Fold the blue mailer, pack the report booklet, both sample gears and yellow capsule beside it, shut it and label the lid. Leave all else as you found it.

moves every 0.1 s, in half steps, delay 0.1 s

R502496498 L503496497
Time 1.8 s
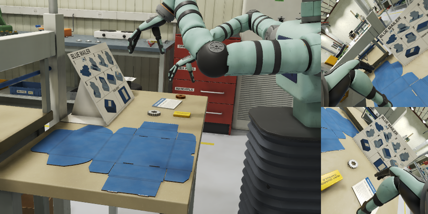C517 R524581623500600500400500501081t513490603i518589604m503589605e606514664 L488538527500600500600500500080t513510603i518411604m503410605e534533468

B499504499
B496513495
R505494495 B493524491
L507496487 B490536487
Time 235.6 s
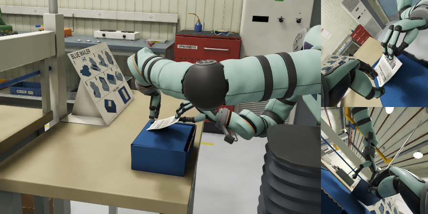C517 R517585499412544517457410509000t513536604i518544605m503545605e606600551 L496585499500600500484500401031t513482604i517439605m504439605e522537413

L508530520
R502498500 L504526509
R500498500t501507497i499494498 L504522501
R496490501t500503499i500498499m500499499 L502510498
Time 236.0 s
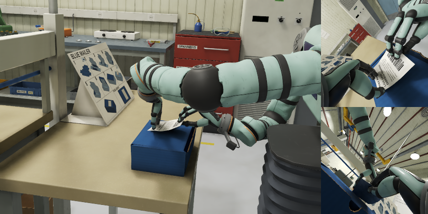C517 R518586499411543517458410509000t513536604i518544605m503545605e607600552 L497592503500600500484500401031t513482604i517439605m504439605e523540415

R496486501t500499500i500501500m500501500
R498490500t500499500m500503501
Rt500498500i500502500m500503501
Rt500498500i500502500m500504501 Li501499501m499500501
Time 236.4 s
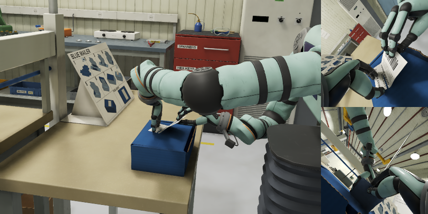C517 R517585499411543517458410509000t513534604i518545605m503546605e606600551 L497593503500600500484500401030t513482604i517439605m504439605e523541415

Rt500494500i500506500m500506500
Rt500486500i500511500m500511500
Rt500482499i500513500m500511500
Rt500482499
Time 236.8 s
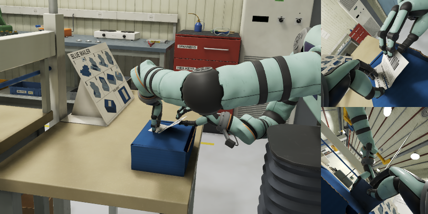C517 R517585499411543517458409509015t513526604i518553605m503554605e606600551 L497593503500600500485500401030t513482604i518439606m503439605e523541415

Rt499487499m500504500
Rt499492499m500502500 Li500499500
Rt499496500
Rt498499500 Lm500499501
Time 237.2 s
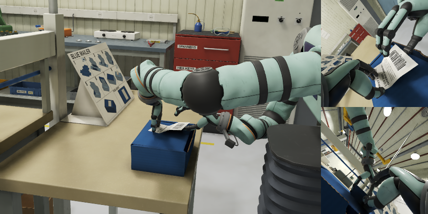C517 R517585499411543517458410509037t514511603i518560605m503560605e606600551 L497593503500600501484501401031t513483604i518439606m503439605e523541415

Rt498502501
Rt498504501
Rt498505501
Rt500506501 Lm501499500
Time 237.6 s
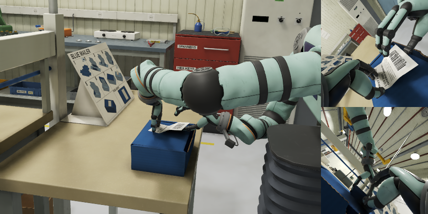C517 R517585499411543517458410509036t512512604i518560605m503561605e606600551 L497593503500600501484501401031t513483604i518439605m503439605e523541415

Li499499500
hold
Lm500498501
hold
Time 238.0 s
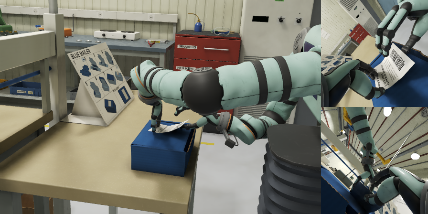C517 R517585499411543517458410509031t512517605i518560605m503561605e606600551 L497593503500600500484500401031t513483604i518439605m504439605e523541415

R502498502t500503500i500498500m500497500
R505506505t500509500i500493500m500492500
R509512506t500505500i500496500m500495500 L501500496
R507508504t500506500i500496500m500495500 L500488484
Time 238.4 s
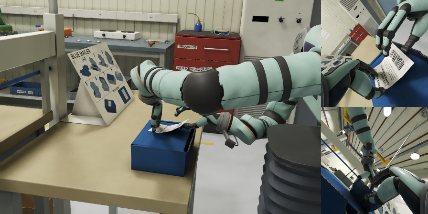C517 R517586500411543517458410509022t513522605i518557605m503556605e607600552 L497593503500600501484500401031t513483604i517438605m504439605e523541415

Rt500505500i500496500m500495500 L495478466i501500500
R502498500t500505500m500495500 L494482447i501501500m500501500
Rt500506500i500496500m500495500 L495492433m500501499
Rt500506500i500496500m500495500 L495500433i500501500
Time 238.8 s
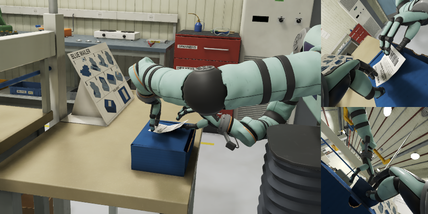C517 R518587500411543517458410509011t513527605i518552605m503551605e607600553 L496590494500600500485500401032t513483604i518438605m504438606e524539405

R500496500500500498500t500506500i500496500m500495500 L494506443
R492488506493500484500t500506500i500495500m500495500 L496510462
R486478515486502470500t500505500i500495500m500495500 L500514484
R482476516484502463500i500495500m500496500 L501510494
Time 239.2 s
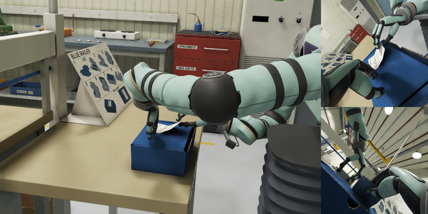C517 R516586501415551516451414512000t513534605i518548605m503545606e607600551 L495592483500600500485500401031t513483604i518439605m504438605e526541399

R483478512485500466500t500503499i499499500m500499499e463492493
R490486506490498479500t499508497i499496498m500498498e466490505 Lt500500501
Rt501514495i499494497m500497498 Lm500501501
Rt501515494i499492497m500495498 Lt499500501
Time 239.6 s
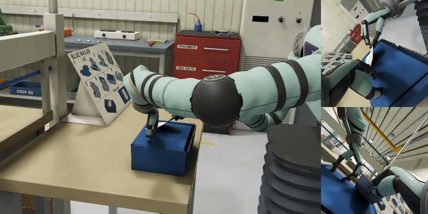C517 R514583503427568510435427519000t513535605i518546605m503544605e602599550 L495593483500600500485500401031t513483604i518439605m504438605e526541399

R502496500
R502494500502500502500i500491496m501494497 Lt499500500
R502478498508498512500i500491496
R503462497511494523500
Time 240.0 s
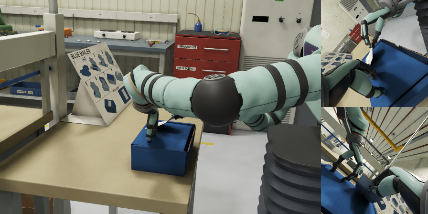C517 R514582503426566511436425518000t513537605i518546605m503544605e601599551 L495593483500600500485500401031t513482605i518439605m504439606e526541399

R497466495499474531500i499492497 Lm500500499
R493478494485458531500 Lt498500500
R495490497485468519500
hold
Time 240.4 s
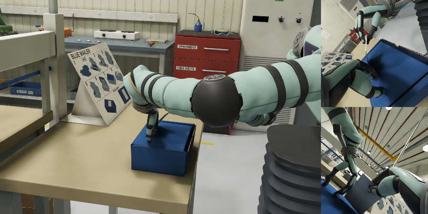C517 R512576501413549493450414509000t513537604i518546605m504544605e599594565 L495593483500600500485500401030t513482605i518439605m504439605e526541399

Rt500509497i500494498m500497499 L502500500500502500500
Lm500500501
Lt498500499
Rm500496498 Lt498500499
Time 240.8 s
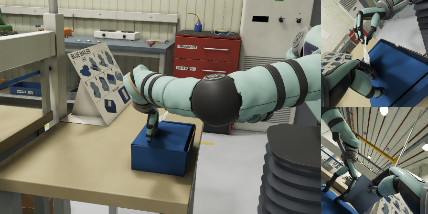C517 R512576501413548490451413509000t513536605i518546605m504544606e599593566 L495593483500600500484500401030t513482605i518439605m504439605e526541399

hold
R498496502500504500500 L499494494t500501500
R490494500504510499500 L495480478500498500500t501500500
R490492498507510497500 L492464473
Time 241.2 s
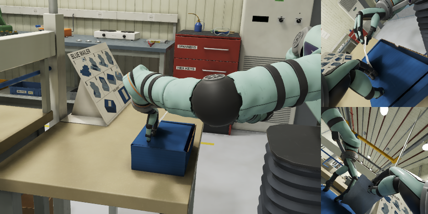C517 R511576501413548492451413510000t513536605i518546605m503544606e598594563 L494592482500600500484500401031t511482604i518439605m504439606e526540397

R498494500504506499500 L488452479
R504504501 L492460488e497474495
R508520500500500502500 L499480496
R513530499501500504500 L500492500
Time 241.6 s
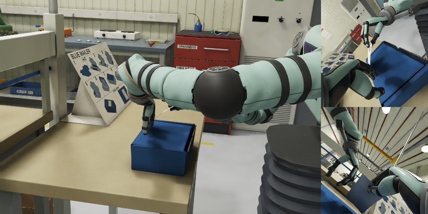C517 R511577501413549497451413509000t513536605i518546605m503544606e598595562 L492584478500600500485500401031t512482604i518439605m504439606e526535395

R517532498500500508500
R521532497500500510500
R523530497502500511500
R517522496503500507500
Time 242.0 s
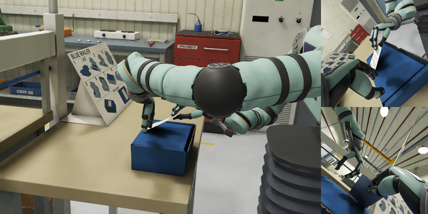C517 R514584500410543497456410509000t513536605i518546605m503544606e604597562 L492584478500600500485500401031t512482604i518439605m504439606e526535395

R509508498
hold
hold
L507498534
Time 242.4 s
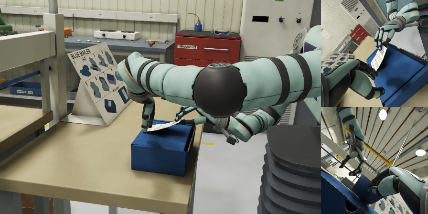C517 R516586500409542498458409508000t513536605i518546605m503544606e605597562 L492584478500600500485500401031t512482604i518439605m504439606e526535395

R502498500 L509500568
L510500580
L511502578
L512508566
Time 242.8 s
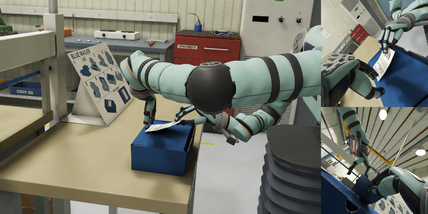C517 R515586500409542498458410508000t513536605i518546605m503544606e605597562 L493585492501600500485500401031t512482604i518439605m504439606e523536408

L512516554
L511522540
L510524527
L507522514
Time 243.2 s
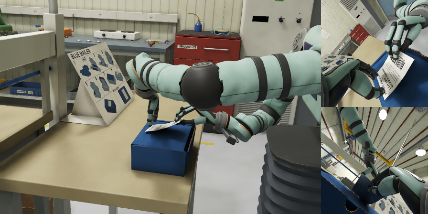C517 R516586500409542498458410508000t513536605i518546605m503544606e605597562 L495590503500600500485500401030t512482604i518439605m504439606e522539416

R502496500t500507497i499496498m500497498 L503520503
R500494502t500503499i500499499m500499499
R496490501t500499500i500501500m500501500 L502502498
Rt500499500i500502500m500501500 Lt500500501
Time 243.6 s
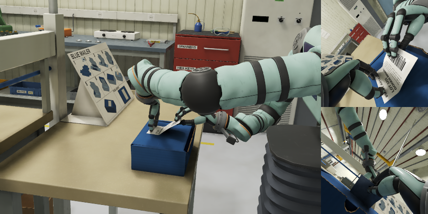C517 R515586500409542498458410508000t513536605i518546605m503545605e604597562 L495593504500600500485500401030t513482604i518439605m504439605e522541417

Rt500498500i500502500m500502500
Rt500498500i500503500m500503500
Rt500493500i500506501m500506500
Rt500486499i500511500m500510500
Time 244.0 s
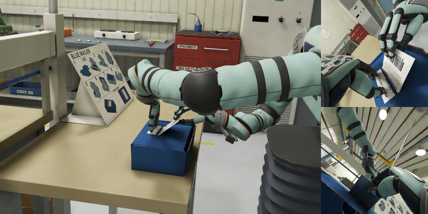C517 R515585500409542498458410508002t513533605i518548605m503547606e604597562 L495593504500600500485500401030t513482605i518439605m504439605e522541417

Rt500480498i500514500m500513500 Lt500501500m500499500
Rt499481498i500509500
Rt499486498i500504500
hold
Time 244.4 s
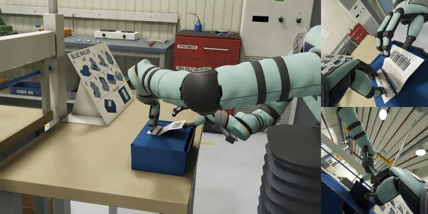C517 R515585500409542498458410508033t514515603i518561605m503560606e604597562 L495593504500600500485500401030t513482605i518439605m504439605e522541417

R502496500
Rt498500500
Rt498503501
Rt498504501
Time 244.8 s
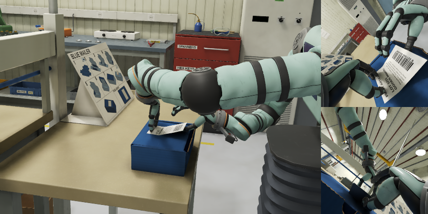C517 R515585500409542498458409508038t513510603i518561605m503561606e604597562 L495593504500600500485500401030t513482605i518439605m504439605e522541417

Rt499505501 Lt500502500
Rt499505501
Rt499505501 Lm499499500
R508498500t499505501
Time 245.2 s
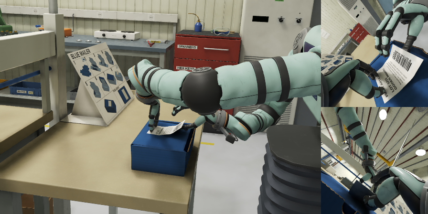C517 R515585500409542498458410508033t513515604i518561605m503561606e604597562 L495593504500600500485500401030t513482604i518440605m504439605e522541417

R530496495t499504500
R551496491t499500500i500496500m500495500 Li500499500
R562498488500498498500t500498500i500495500m500494500
R564504488504496493500t501497500i500492500m500491500
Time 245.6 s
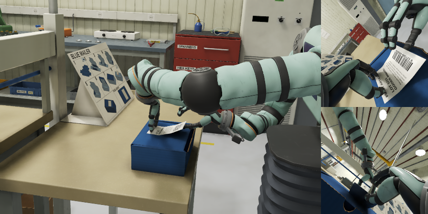C517 R523585499409542498458410508028t512518605i518559605m503559606e612599562 L495593504500600500485500401031t513482604i518439605m503439605e522541417

R564516488506492481500i500495500 Lm501500500
R554530490508490473500i500495500m500494500e530494519
R528550494508490473500i500495500e507490522
R500560500510492476500t500506499i500498499m500498499e491492521 L505502497m500500501
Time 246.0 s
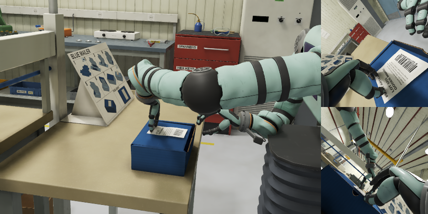C517 R535591497417556495444417501023t513516605i518553605m503551606e619598565 L495593504500600500485500401031t513482604i518439605m504439605e523541417

R481546502506494483500t500502500i500499500 L520502494
R477524503t500507500i500499500 L532502493
R487508503t500510500 L539502492
R498500502502500498500t500505499m500499500 L539504492e502496482
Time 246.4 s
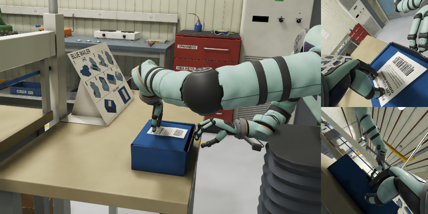C517 R532600497423564494436423496016t513521604i518550605m503548604e615598567 L500593503500600500485500401031t512483604i518439605m503440605e523541414

Rt501508498i499494498m500498500 L539504492
Rt501511496i499491497m500497499 L539504492
L539504492t502500501m500499500
L539504492t502500501
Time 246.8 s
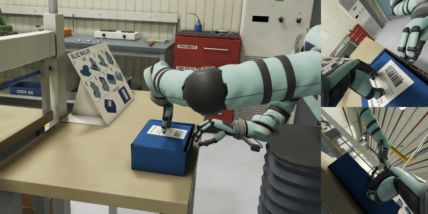C517 R532601497424564495436423495000t514532602i517544603m503546604e615597567 L508593502499600500485500401032t511484604i518439605m503440605e523539410

L539504492t503499501
L539504492t504503500i500496500m501495500
L539504492t504505500i500495500m501493500
Rt499492503i501506502m500504502 L534502493t502504499i500498500m501495500
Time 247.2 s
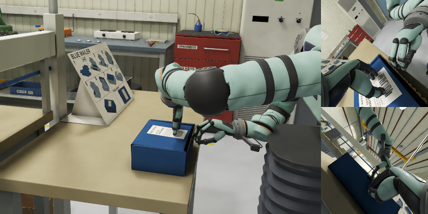C517 R532601497424564495436423495000t513534601i517543603m503545603e615597567 L515593501499600500485500401034t513484605i518437605m504437605e524539407

Rt499494503i501505502 L522502495t502509500i500494500m500493500
Rt500500501i500501501m500502501 Lt502510500i500494500m500492500
Rt501509498i500495498m500499500 Lt501510500i500494500m500491500
Rt500500501i500502500m500503501 Lt500508499
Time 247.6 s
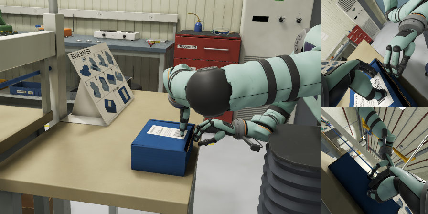C517 R532601497424564495436423495004t513530603i518546605m503546604e615597567 L519594500500600500485500401049t514492605i518431605m504429605e524539406

Ri500504501 Lm499500500
Rm500505502 Lm500503500
Lt499501500
Rm500505502 L496498499t499496501m500504501
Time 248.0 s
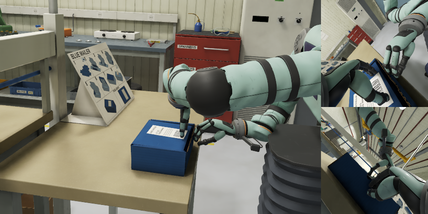C517 R532601497424564495436423495006t513530605i518549605m503547604e615597567 L519594500500600500485500401058t514498604i518429605m504426605e524539406

L481498502t499495501m500504501
Rm500504501 L466498505m499504500
L459498507
L459500507t499498500
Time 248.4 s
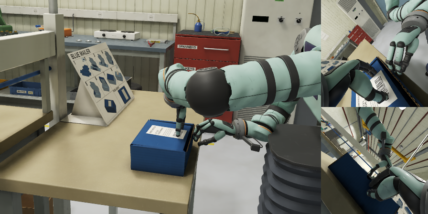C517 R532601497424564495436423495008t513529605i518549605m503550606e615597567 L514593501500600500484500401052t514494605i518429605m503430605e523539409

L459500507
Rm500501500 L459500507
L458500505t497498499m500501500
Rm500499500 L458500505m500500501
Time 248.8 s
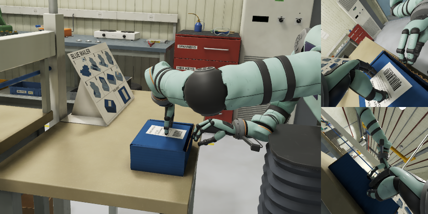C517 R532601497424564495436423495008t513529605i518549605m503551606e615597567 L505593503500600500484500401051t515493605i518429605m503430605e523540413

L457500507
Rm500498500 L464500506t498500500
L479500501t500501500
Lt500501501
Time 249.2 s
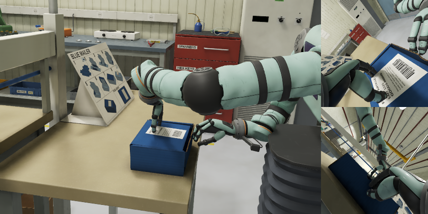C517 R532601497424564495436423495008t513529605i518549605m503550606e615597567 L497593504500600500484500401049t512492604i518429605m504430605e523541417

Lm499499500
Lt501501501
hold
L500502498500498500500
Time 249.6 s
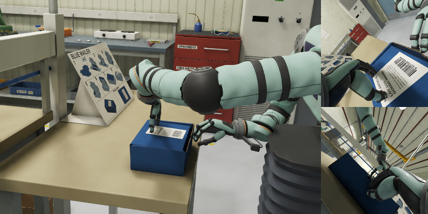C517 R532601497424564495436423495008t513529605i518549605m504550606e615597567 L496593504500600500484500401049t512491605i518429605m504430605e523541417

R500498498 Lt501502500m499499500
Lm499498500
R500498498
hold
Lt502503500
Ri500501500 L500500498t502504500i500499500m500497500
R506498501500498500500t500494500i500507500m500506500 L501486494t502508499i500496500m500493500
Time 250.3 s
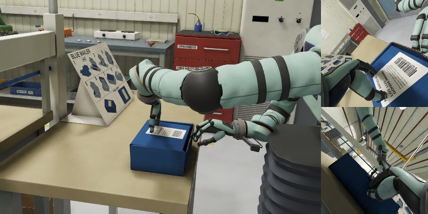C517 R532601497424564495436423495008t513529605i518549605m504550606e615597566 L496593504500600500485500401050t512492605i518429605m503429605e523541417

R514498503500496500500 L502466490t501505499i500499500m500495500
R518496504500494500500 L505454468504496501500t500506500i500494500m500491500e499470461
R519496504500494500500t500492500i500508500m500508500 L507452434506490499500t499500500i500498500m500494499
R520498502500496502500t500488500i500512500m500512500 L510456412506488499500t499505500i500493500m500491499
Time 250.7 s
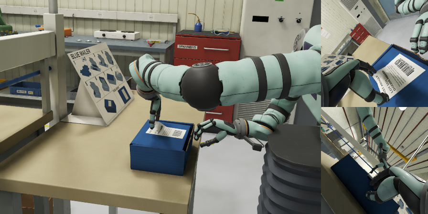C517 R534601498424565492436424493019t512524605i518556605m503555606e617596570 L496586499500600501488501401062t513499604i518425606m503422606e523535407

R520498502500496502500t500488500i500511500m500511500 L512464402506488499500t499503500m500496500
R514498503500496500500 L511468400507488497500m500499500
L508468401507488497500m500503500
L507478432504492499500
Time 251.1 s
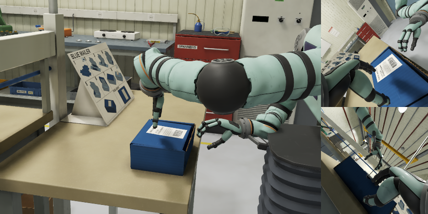C517 R537601498424564489437423491042t512512605i518567605m503567606e618595572 L498578478499600507497507400071t512502604i518420606m503417605e531531385

L504490472
L503496497500500498500
hold
hold
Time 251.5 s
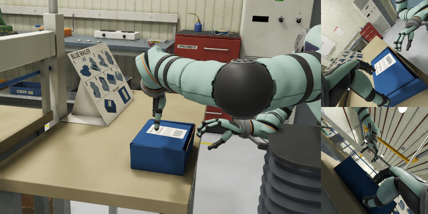C517 R537601498424564490436423491044t512511605i518567605m503567606e618595572 L499577472500600509500509400070t512502604i518419606m503419605e532531382

hold
hold
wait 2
B498500500
B488500500
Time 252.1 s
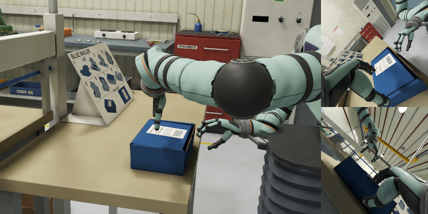C517 R537601498424564490436423491044t512511605i518567605m503567606e619595572 L499577472500600509500509400070t512502604i518419606m503419605e533531382

B472500500
B459500500
B454500500
B456500500
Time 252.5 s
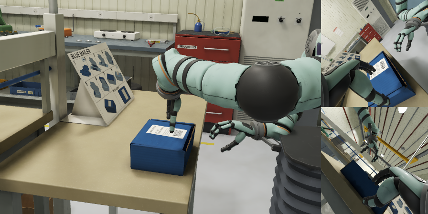C517 R554600495424564489437423491044t512511605i518567605m503567606e635595569 L516576468500600509500509400070t512502604i518419606m503419605e549530378

B466500500
B483500500
hold
R489504504
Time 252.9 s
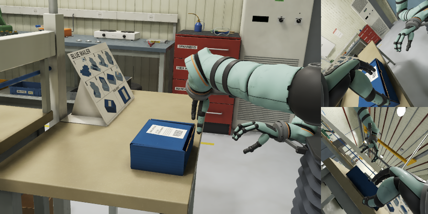C517 R563600493424564490437423491044t512511605i518567605m503567606e643595567 L525576467500600509500509400070t512502604i518419606m503419605e557531377

L496500501
hold
hold
hold
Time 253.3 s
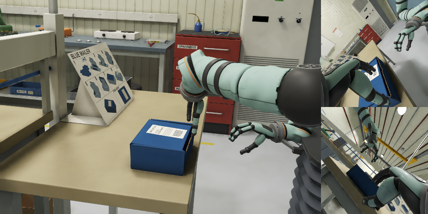C517 R562601493424564490437423491044t512511605i518567605m503567606e643595567 L524577467500600509500509400070t512502604i518419606m503419605e557531377

hold
hold
hold
hold
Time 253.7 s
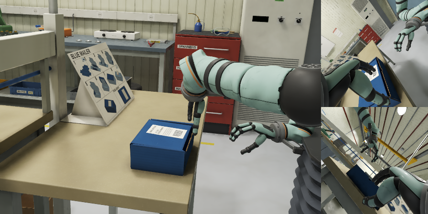C517 R562601493424564490436423491044t512511605i518567605m503567606e643595567 L523577467500600509500509400070t512502604i518419606m503419605e557531377

hold
hold
hold
hold
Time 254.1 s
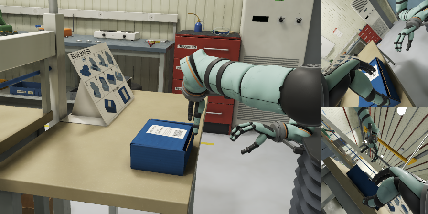C517 R562601493424564490436423491044t512511605i518567605m503567606e643595567 L524577467500600509500509400070t512502604i518419606m503419605e557531377

hold
hold
hold
hold
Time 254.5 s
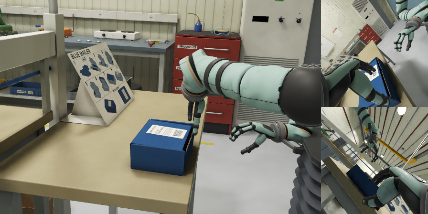C517 R562601493424564490436423491044t512511605i518567605m503567606e643595567 L524577467500600509500509400070t512502604i518419606m503419605e557531377

hold
hold
hold
hold
